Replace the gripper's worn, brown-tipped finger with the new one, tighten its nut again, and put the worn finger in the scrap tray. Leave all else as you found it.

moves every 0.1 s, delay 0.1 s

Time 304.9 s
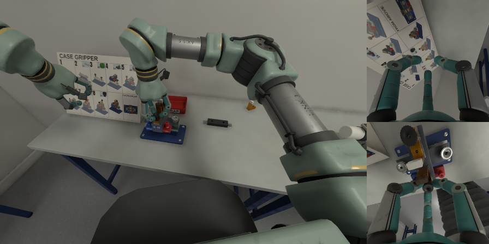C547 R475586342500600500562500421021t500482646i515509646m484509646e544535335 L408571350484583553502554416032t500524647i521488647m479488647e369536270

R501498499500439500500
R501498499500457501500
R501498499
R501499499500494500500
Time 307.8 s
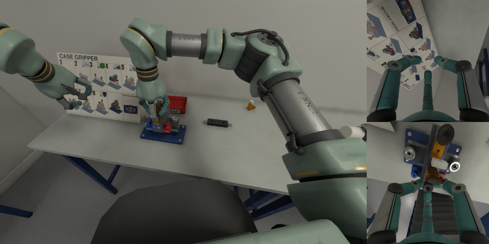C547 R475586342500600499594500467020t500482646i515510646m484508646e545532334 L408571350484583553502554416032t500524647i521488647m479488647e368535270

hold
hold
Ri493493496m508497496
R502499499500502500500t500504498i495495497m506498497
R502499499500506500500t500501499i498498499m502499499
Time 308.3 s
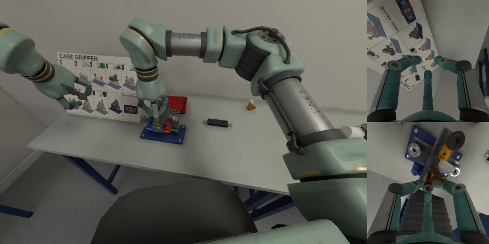C547 R475586342500600500597500478020t500482646i515510646m485508646e545531334 L408571350484583553502554416032t500524647i521488647m479488647e368535270

R501498499500513500500t500499500i501501500m499500500e498508502
R501498499500531500500t500498500i502501500m498501500
R501499499500549501500
R502499499500561500500
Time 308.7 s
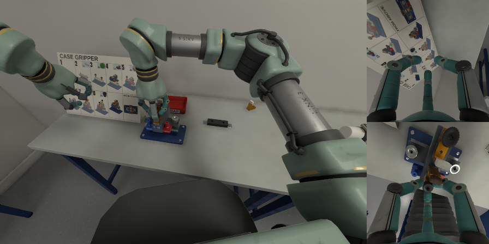C547 R475586342500600500593500462023t500481646i517511646m483509646e545533334 L408571350484583553502554416032t500524647i521488647m479488647e369536270

R502499499500561500500t500499500
R501499499500543500500
hold
R501499499i501500500m499501500
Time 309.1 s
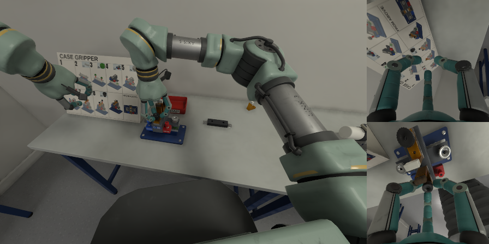C547 R475586342500600500546500411025t500479646i517511646m483510646e544536335 L408571350484583553502554416032t500524647i521488647m479488647e368536270

hold
R501498499500500500500
Rt500503501i498498501m502499501
R501499499500499500500t500502500i498499500m502499500
R502499499500497500500t500505498i494496497m507496497
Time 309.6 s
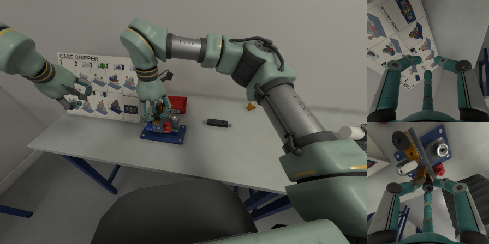C547 R475586342500600500542500409024t500480647i517510646m482510646e544536335 L408571350484583553502554416032t500524647i521488647m479488647e369536270

R502499499500494500500t500501500i499500500m501500500
R501499499500489500500t500504499i496498499m504498499
R501499499500471500500t500507498i493496497m508496497
R501499499500452500500i491494496m509495496
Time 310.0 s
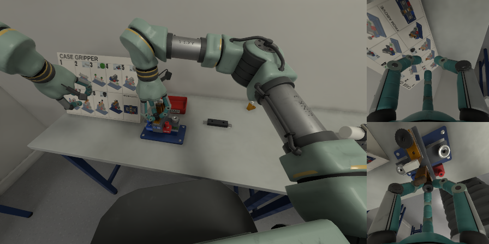C547 R475586342500600500550500414021t500482646i516510646m484509646e544536335 L408571350484583553502554416032t500524647i521488647m479488647e369536270

R502498498500439501500
R502498499500439501500t500506497e501492498
R501498499500457501500i493494496
R501499499500478500500m509497496
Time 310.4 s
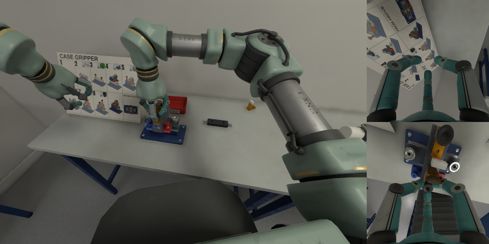C547 R475586342500600500594500467019t500483646i515509646m484508646e545532334 L408571350484583553502554416032t500524647i521488647m479488647e369535270

hold
hold
hold
R501498499500506500500t500503499i496497498m504498498
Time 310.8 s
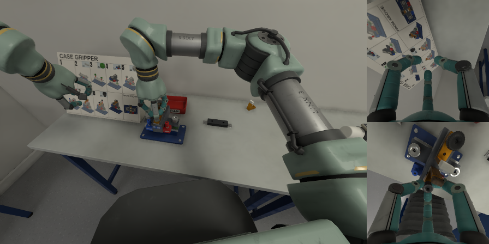C547 R475586342500600500597500477019t500483646i515509646m485509646e545532334 L408571350484583553502554416032t500524647i521488647m479488647e369535270

R502498499500514500500t500499500i499500500m500499500
R502498499500532500500t500498500i501501500m499501500
R502499499501548500500t500498500i502502500m498501500
R501499499501561500500e498514503
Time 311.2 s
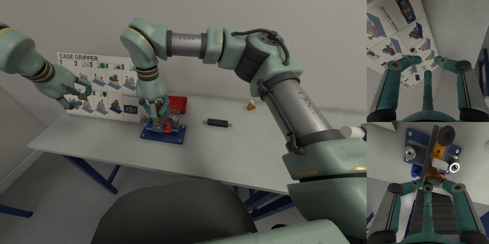C547 R475585342500600499589500454022t500481646i516509646m483510646e545532334 L408571350484583553502554416032t500524647i521488647m479488647e369535270

R501499499500561500500i501501500
R501499498500543500500
R501499499500521500500t500499500
Ri501500500m499500500
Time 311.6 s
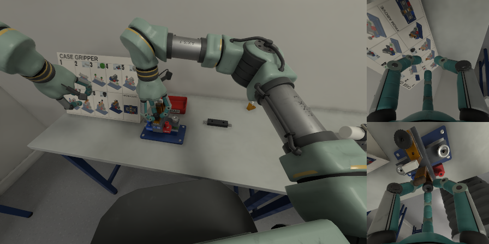C547 R475586342500600500544500410024t500480646i517510646m482510646e544536335 L408571350484583553502554416032t500524647i521488647m479488647e369536270

hold
Rt500499500
Rt500503500i497498500m503499500
R501499498500499500500t500502499i498499499m503499499
R501499498500498500500t500505498i494496497m507497497
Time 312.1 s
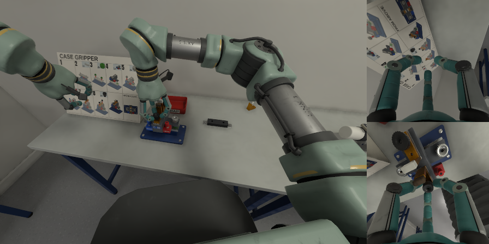C547 R475586342500600500542500409024t500480646i517510646m482510646e544536335 L408571350484583553502554416032t500524647i521488647m479488647e369536270

R501499498500494500500t500501500i499500500m501500500
R502498499500488500500t500503499i496498499m504498499
R502498499500471500500t500506498i492496497m507496497
R502499499500452500500t500507497i491495496m508496496
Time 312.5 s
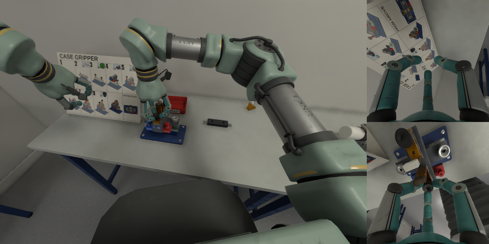C547 R475586342500600500551500414021t500481646i516509646m484509646e544536335 L408571350484583553502554416032t500524647i521488647m479488647e369536270

R501499499500439501500m509496496
R501498499500439501500i493494497m509497497
R501498499500457501500
hold
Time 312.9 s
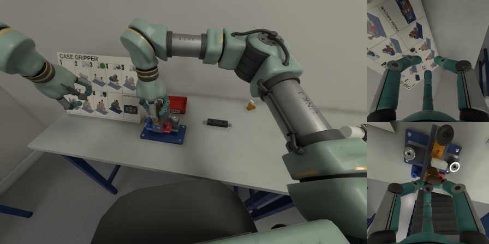C547 R475586342500600500594500467019t500482646i515509646m484508646e545532334 L408571350484583553502554416032t500524647i521488647m479488647e368536270

R501499499500494500500i493494496
hold
hold
R501498499500505500500t500505498i495495497m507498497
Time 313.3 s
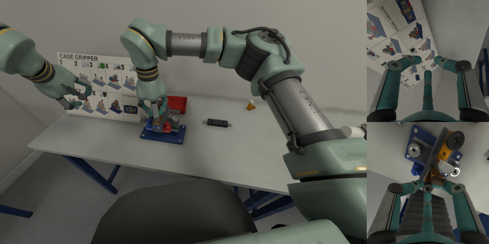C547 R475586342500600500597500477019t500482646i515509646m484508646e545531334 L408571350484583553502554416032t500524647i521488647m479488647e368536270

R501498499500513500500t500502499i498498499m502499499e498506501
R501498499500531500500t500499500i501501500m499500500
R501499499500549500500t500498500i501501500m498501500
R501499499501561500500i501501500
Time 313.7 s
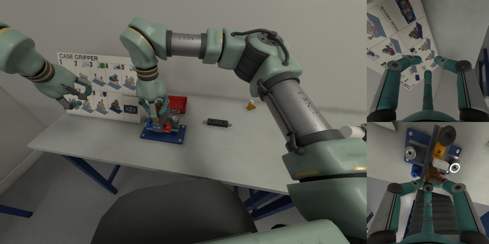C547 R475585342500600500589500455022t500481646i517509646m483509646e545532334 L408571350484583553502554416032t500524647i521488647m479488647e369535270

R501499498501561500500
R501499498500543500500
R501499499500522500500
hold
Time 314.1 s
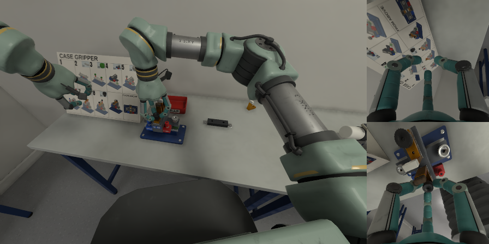C547 R475585342500600500547500412024t500480646i517510646m482510646e544535335 L408571350484583553502554416032t500524647i521488647m479488647e369535270

hold
hold
R502498498500498500500i499499500m501500500
R502499498500497501500t500503499i495497498m505498498
R502499499500494501500t500499501i499500500m501500500
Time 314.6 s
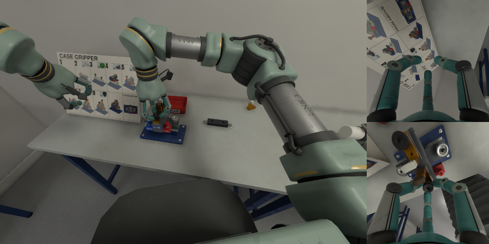C547 R475585342500600500542500409024t500480646i517510646m482510646e544535335 L408571350484583553502554416032t500524647i521488647m479488647e369535270

R501499499500488500500t500502499i496498498m504498498
R501499499500471500500t500505498i492495496m507496497e497499500
R501499499500452500500t500505498i493495497
R501499499500439500500t500503499i495496498m505498498
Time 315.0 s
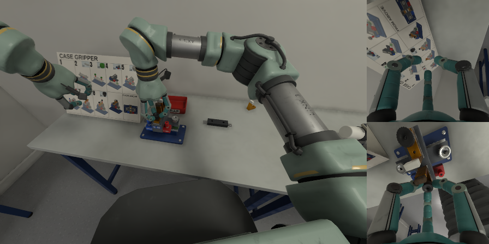C547 R475585342500600500556500417021t500481646i515510646m484508645e544535335 L408571350484583553502554416032t500524647i521488647m479488647e369535270

R501498499500439500500t500503499
R501498499500457500500t500504499i494496497m506498498
Rt500505498i493495496m507497497
R501499499500494501500
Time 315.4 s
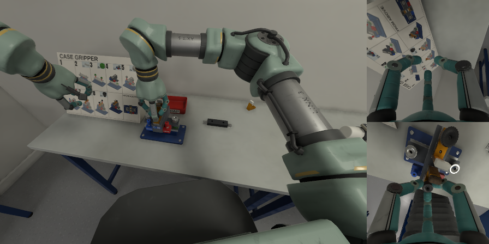C547 R475586342500600500596500472020t500481646i515509646m484508645e545531334 L408571350484583553502554416032t500524647i521488647m479488647e368536270

Ri492495496
Ri493495496
R501498499500501500500t500503498i495496497m506497497
R501498499500505500500t500501499i498499499m502499499
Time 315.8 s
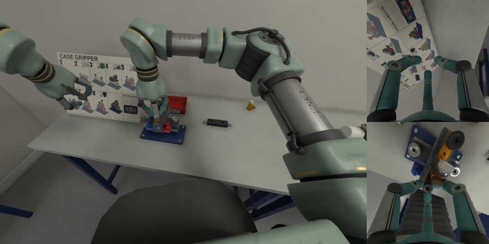C547 R475586342499600500597500477020t500482645i515509646m485508645e545531334 L408571350484583553502554416032t500524647i521488647m479488647e368536270

R501498499500513500500t500499500i501500500m499500500
R501498499500531500500t500499500i501501500m499501500
R501498499500549500500e498510502
R501499499500561500500
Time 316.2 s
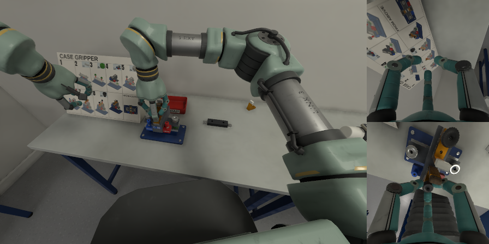C547 R475586342500600500593500462022t500481645i516510646m484509646e545532334 L408571350484583553502554416032t500524647i521488647m479488647e368536270

R501499499500561500500
R501499499500543500500
hold
hold
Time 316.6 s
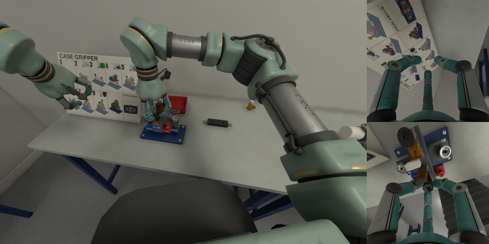C547 R475585342499600500546500411023t500480645i517510646m483510646e545535335 L408571350484583553502554416032t500524647i521488647m479488647e369535270

Rm500499500
R502499499501500500500
hold
hold
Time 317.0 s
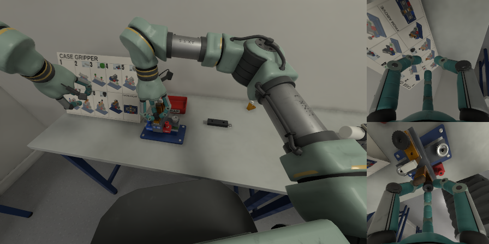C547 R475585342500600500542500409023t500480645i517510646m483509646e544535335 L408571350484583553502554416032t500524647i521488647m479488647e369535270

R501499499500499500500t500500501i499499501m501500501
R501499499500498500500t500499501i499499500m501500500
R501499499500495500500t500502499i496497498m504498498
R501499499500488500500t500502499i497498498m504498498
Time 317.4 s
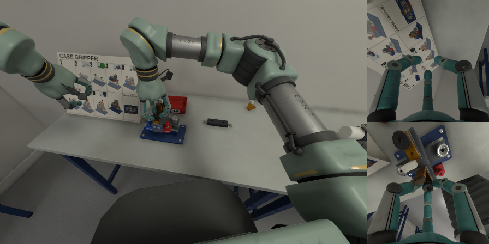C547 R475585342500600500543501410023t500480646i516510646m483509646e545535335 L408571350484583553502554416032t500524647i521488647m479488647e369535270

R501499499500470500500i496497498m504498498e498500500
R501499499500452500500t500502499m504498498
R501499499500439500500i496497498m505498498
R501498499500439500500t500503499i496496498
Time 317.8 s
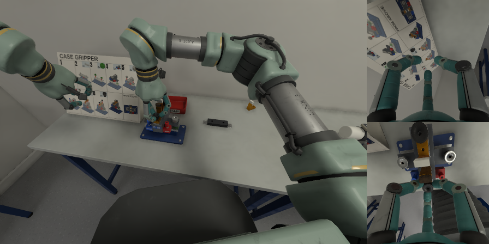C547 R475586342500600500576500434021t500481645i515510646m484508645e544535335 L408571350484583553502554416032t500524647i521488647m479488647e369536270

R501498499500457500500i495495497m506498498
Rt500504499i494494497m507498498
R501499499500494501500m507498497
Rm507498497
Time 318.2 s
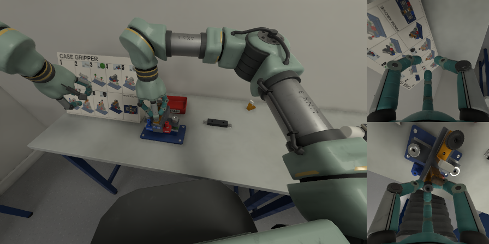C547 R475586342500600500597500477020t500482645i515510645m485508645e545531334 L408571350484583553502554416032t500524647i521488647m479488647e368536270

hold
R501499499500501500500t500503499i495496498m505498498
R501498499500505500500t500501499i498499499m502499499
R501498499500513500500t500499500i501500500m499500500
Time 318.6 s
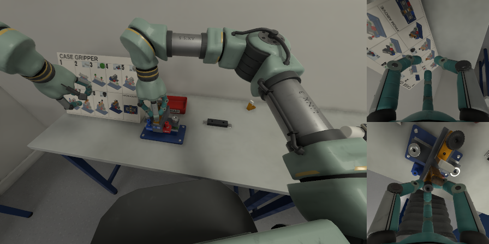C547 R475586342499600500597501477020t500482645i515510646m485508645e545532334 L408571350484583553502554416032t500524647i521488647m479488647e368536270

R501498499500531500500i501501500m499501500
R501499499500549500500t500499500
R501499499500561500500
R501499499500561500500e496515503
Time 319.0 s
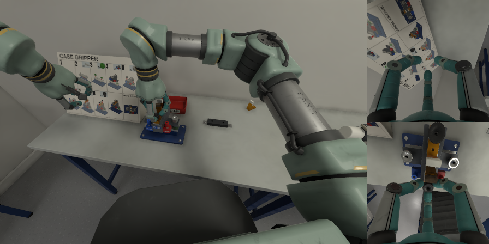C547 R475586342500600500579500439023t500481645i517511646m483509646e545533334 L408571350484583553502554416032t500524647i521488647m479488647e369536270

R501499499500543500500
Rm500499500
R501499499500506500500
hold
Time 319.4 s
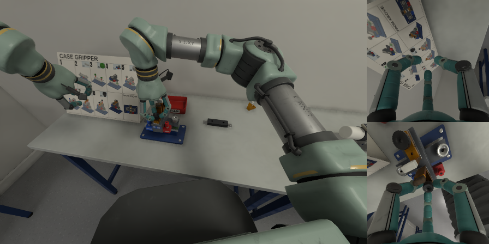C547 R475585342500600500542500409023t500480645i517511646m483509646e544536335 L408571350484583553502554416032t500524647i521488647m479488647e369535270

hold
R502499499500498500500t500501501i498498501m502500501
R502499499500497500500t500500501i499498499m502500499
R502499499500494500500t500503499i494496497m506497497
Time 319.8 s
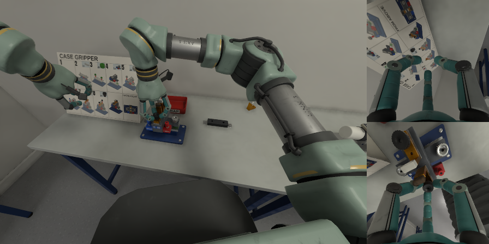C547 R475586342500600500543500409023t500481646i516510646m483509646e544536335 L408571350484583553502554416032t500524647i521488647m479488647e369535270

R501499499500489500500t500505497i492495495m508496495
R501498499501471500500i493495496m508496496
R501498499501452500500t500506498i493494497m508497497
R501498499500439500500m508497497
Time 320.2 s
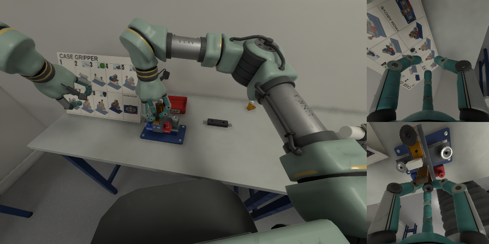C547 R475586342500600500562500421020t500482645i515510645m485508645e544535335 L408571350484583553502554416032t500524647i521488647m479488647e369535270

R501498499500438500500
R501498500500457501500i492495496
R501498499500478501500t500505498
hold
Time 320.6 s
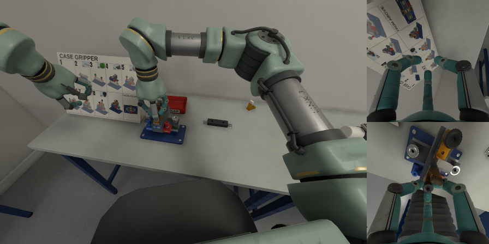C547 R475586342500600500597500475020t500482646i515510646m485508645e545531334 L408571350484583553502554416032t500524647i521488647m479488647e369535270

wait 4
R501498499
hold
hold
R501497499500505500500t500502499i496497498m504498498
R501497499500513500500t500499500i499500500m501500500
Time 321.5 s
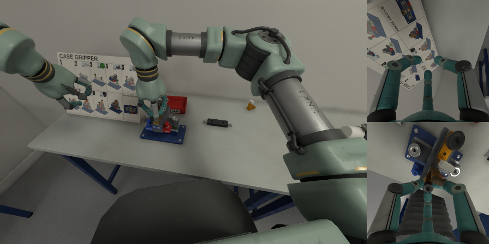C547 R475586342500600500597500477020t500482646i515510646m485508645e545531334 L408571350484583553502554416032t500524647i521488647m479488647e368535270

R501497499500531500500t500498500i501501500m499501500
R501498499500549500500i501501500m499500500e497512503
R501499499500561500500
R501500499500561500500
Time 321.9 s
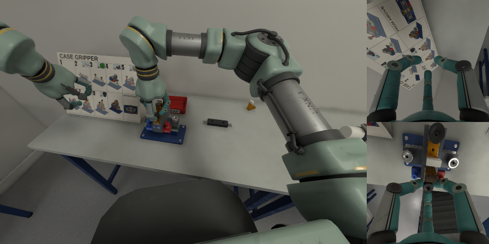C547 R475585342500600500579500439023t500480646i517511646m483510646e545532334 L408571350484583553502554416032t500524647i521488647m479488647e368536270

R501499499500543500500
hold
R502499499500506500500
R502499499
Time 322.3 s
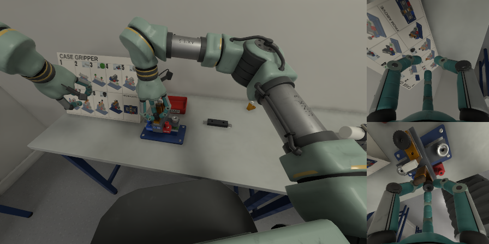C547 R475585342500600500542500409024t500480646i517511646m483509646e544536335 L408571350484583553502554416032t500524647i521488647m479488647e369536270

hold
Rt500502501i498498501m502499501
R501499499500499500500t500501500i498498499m502499499
R501499499500497500500t500504498i494496497m506497497
R501499499500494500500t500503498
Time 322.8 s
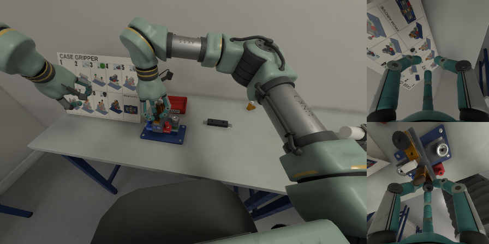C547 R475585342500600500542500409022t500481646i516510646m484509646e544536335 L408571350484583553502554416032t500524647i521488647m479488647e369536270

R501499499501488500500t500504499i494496498m506497498
R501499499501471500500
R501499499500452500500i495496498
R501499499500439500500
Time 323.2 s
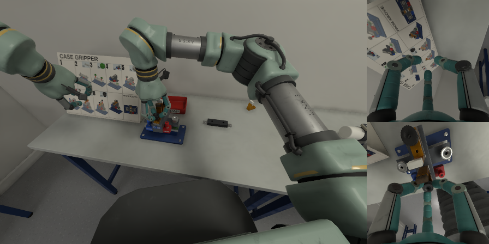C547 R475586342500600500562500422020t500482646i515510646m484508646e544535335 L408571350484583553502554416032t500524647i521488647m479488647e368536270

R501499499500439500500i495495497m507498497e500493498
R501499499500457500500t500504498i494494497m508498497
Rt500505498i493494496m509497497
R501499499500494500500
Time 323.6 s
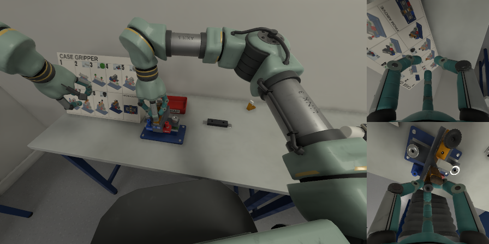C547 R475585342500600500597500475020t500482646i515510646m484508646e544531334 L408571350484583553502554416032t500524647i521488647m479488647e368536270

Rt500505498i492493496m509497496
R501499499500500501500
Ri493493496
hold
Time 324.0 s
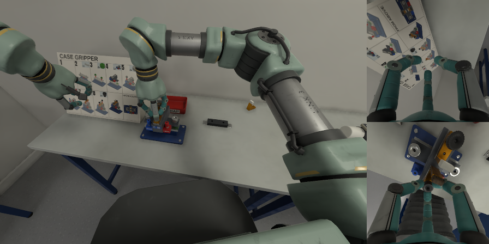C547 R475585342500600500597500477019t500483646i515510646m485508646e545531334 L408571350484583553502554416032t500524647i521488647m479488647e368536270

R501499499500501500500t500504498i494495497m507498497
R501499500500505500500t500501499i498498499m502499499
R501499500500513500500t500499500i500501500m499500500
R501499500500531500500t500498500i502501500m498501500
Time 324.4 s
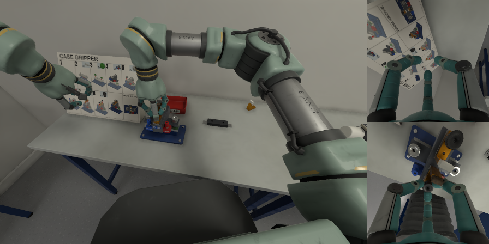C547 R475585342500600500596500474020t500482646i515510646m484508646e545531334 L408571350484583553502554416032t500524647i521488647m479488647e368536270

R501499499500548500500t500498500
R501499499500561500500i501501500
R501498499500561500500
R501498499500543500500
